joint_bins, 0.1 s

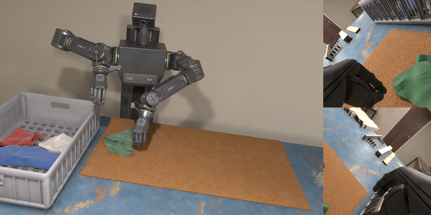R joints 123 41 -113 97 78 -61 59, 610 -171 228, 10 0 -99, 99 3 10, 38, tips 13 14 105, 18 65 105, 4 64 106, -11 65 103, -23 66 92. L joints 101 11 -117 71 81 -42 48, 648 -13 58, 0 0 -100, -93 38 0, 0, tips 11 -39 102, 19 -43 106, 2 -41 105, -11 -42 102, -23 -44 92. Torso joints 619. Base. Camera 1892 -55 807, -90 10 -41, 6 99 10

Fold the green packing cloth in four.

128 128 128 128 128 128 128 119 128 128 128 128 128 128 128 128 128 128 128 128 128 128 128 127 124 128 124 126 125 134 72 128 137 128 128 119 128 127 120 129 128 123 128 128 120 128 128 128 128 128
